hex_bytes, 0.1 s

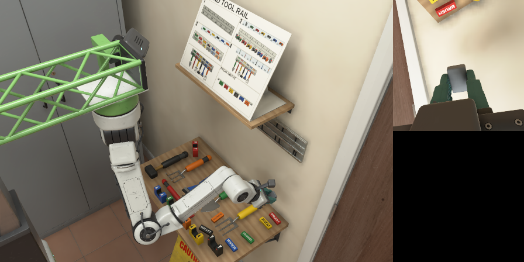R 282 1140 869, 65 66 38, -35 -18 92, 27. Base. Camera 1375, 0 68 74, 100 0 0

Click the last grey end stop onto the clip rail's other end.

75B8237AC7CB71F7B7FFF800800800
